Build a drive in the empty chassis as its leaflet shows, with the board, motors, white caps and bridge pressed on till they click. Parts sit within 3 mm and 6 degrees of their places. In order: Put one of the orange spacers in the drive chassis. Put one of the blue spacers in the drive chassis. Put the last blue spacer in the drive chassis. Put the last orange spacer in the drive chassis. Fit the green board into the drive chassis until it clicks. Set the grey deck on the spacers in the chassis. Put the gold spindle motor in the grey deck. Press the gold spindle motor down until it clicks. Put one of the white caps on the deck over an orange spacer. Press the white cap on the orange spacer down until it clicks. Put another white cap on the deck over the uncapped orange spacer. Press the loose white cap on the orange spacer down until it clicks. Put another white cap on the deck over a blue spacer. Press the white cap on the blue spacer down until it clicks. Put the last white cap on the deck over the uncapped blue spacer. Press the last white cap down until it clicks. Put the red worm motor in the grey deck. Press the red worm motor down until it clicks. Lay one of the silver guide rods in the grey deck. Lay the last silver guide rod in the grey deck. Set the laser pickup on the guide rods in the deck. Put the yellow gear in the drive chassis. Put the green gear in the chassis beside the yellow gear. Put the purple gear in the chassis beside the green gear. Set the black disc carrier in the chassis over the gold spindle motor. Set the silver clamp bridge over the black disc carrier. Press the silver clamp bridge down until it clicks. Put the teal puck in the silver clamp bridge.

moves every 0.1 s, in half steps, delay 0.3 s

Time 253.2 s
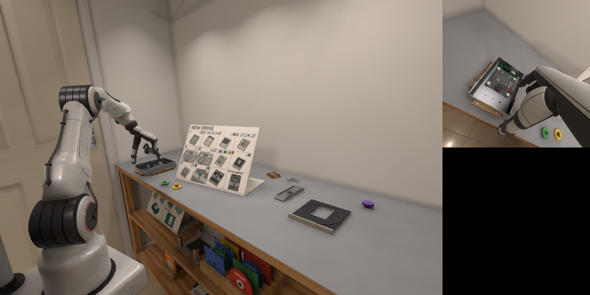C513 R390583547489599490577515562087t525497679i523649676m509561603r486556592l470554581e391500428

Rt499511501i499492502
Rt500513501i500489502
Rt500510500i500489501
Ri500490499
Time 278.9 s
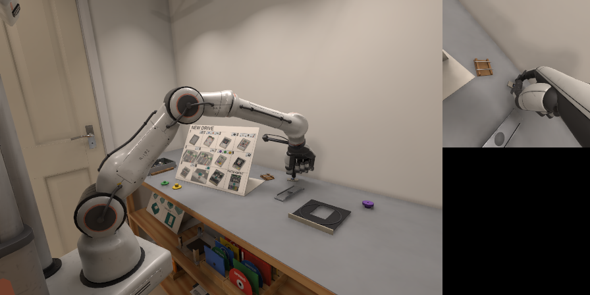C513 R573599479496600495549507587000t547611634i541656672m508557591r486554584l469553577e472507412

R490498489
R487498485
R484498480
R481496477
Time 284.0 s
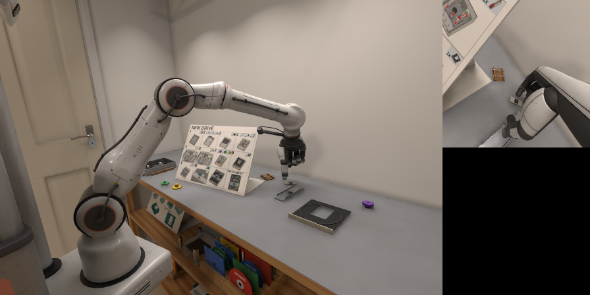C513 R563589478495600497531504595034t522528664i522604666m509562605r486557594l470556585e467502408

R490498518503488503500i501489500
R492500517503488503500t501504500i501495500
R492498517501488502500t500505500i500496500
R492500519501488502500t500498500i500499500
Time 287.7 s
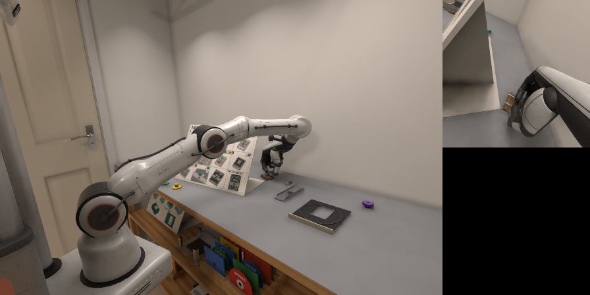C513 R551600507484599499469496595003t525549655i526585657m509561605r486557594l470556585e487538427

hold
hold
hold
R498498500t500505500i500495500
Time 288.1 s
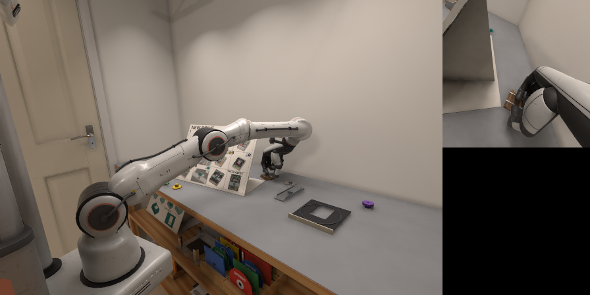C513 R552602507484599499467496594003t525549655i526585657m509561605r486557594l470556585e488540428

hold
Ri500495500
Rt500503500i501495500
Rt500503500i501495500
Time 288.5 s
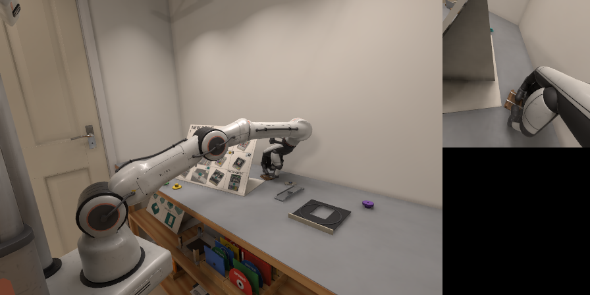C513 R552603507484599499467496594002t525550655i526584657m509561605r486557594l470556585e488540428

Rt500504500i501495500
Rt500504500
Rt500500499i500499499
Rt500502498i500496498m500500499r500500498l500500499
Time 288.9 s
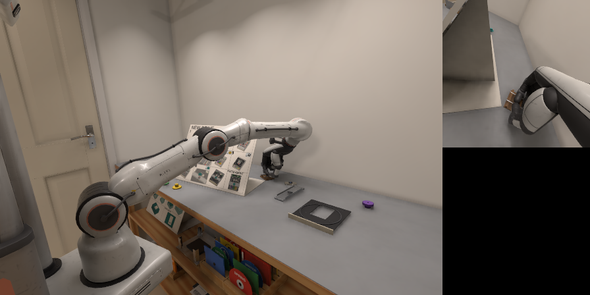C513 R552603507484599499467496594000t525555655i527577657m509561605r486557594l470556585e488540428

Rt500504498i500494497m500499495r500500496l500500496
Rr500500496l501500496
Rm500500495r500500496l501501496
Ri501496498m500500495r500500496l501501496
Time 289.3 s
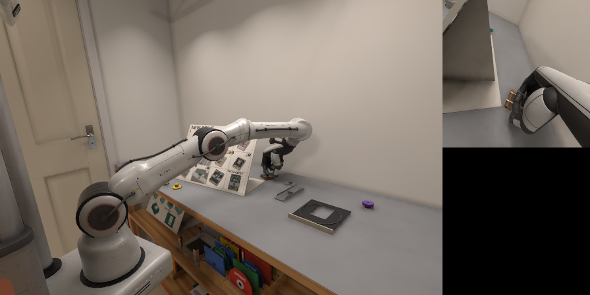C513 R552603507484599499467496594000t525556654i527575657m509561605r486557594l470556584e488540428

Rr500500496
Rm500500496r500501496l500501497
Rm500500496r500501496l500501497
Rm500500496r499501496l500501497
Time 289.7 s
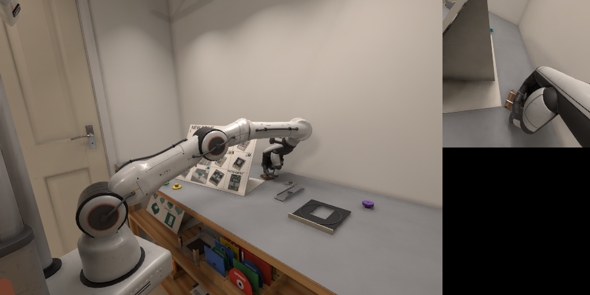C513 R552603507484599499467496594000t524556655i527574657m509561598r486557588l470557579e488540428

Rm500501496r499501497l500501497
R498494500
R498484500m500502498r500502498l500501498e502490500
R498470500e502474500
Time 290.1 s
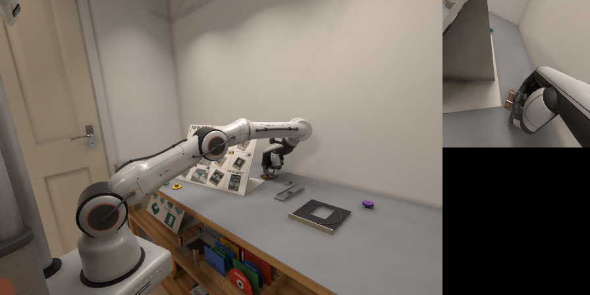C513 R552603507484599499467496594000t525556655i527574657m509561593r486558583l470558575e488540428

R498456500e502462500
R498448500m500501499r499502499e500458500
R499444498e500458500
R497448497e500460500
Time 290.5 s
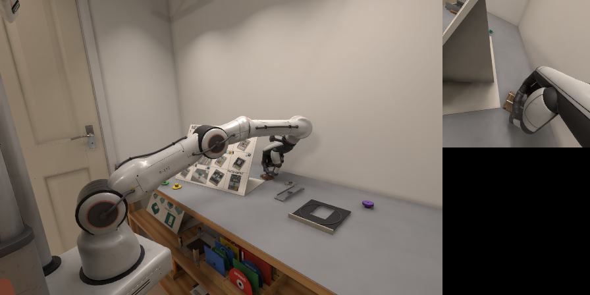C513 R552599507484599499467496594000t525556655i527574657m509563590r486559580l469559572e488537428

R498458500e500464500
R498458500e502464500
R498458500e502462500
R499456498e500460500
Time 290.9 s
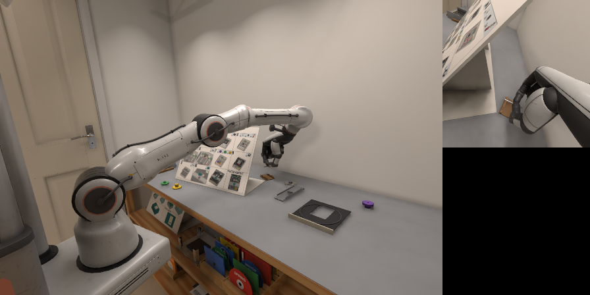C513 R552588507484599499467496594000t525556655i527574657m509564589r485561579l469559572e488528428

R498456500e500460500
R498458500e500460500
R496458499e500460500
R497464497e500464500
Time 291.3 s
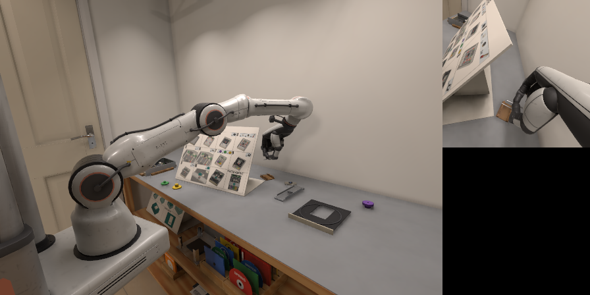C513 R552579507484599499467496594000t525556655i527574657m509564589r485561579l469559572e488519428

R498476500e502470500
R498490500
hold
Rt501505497
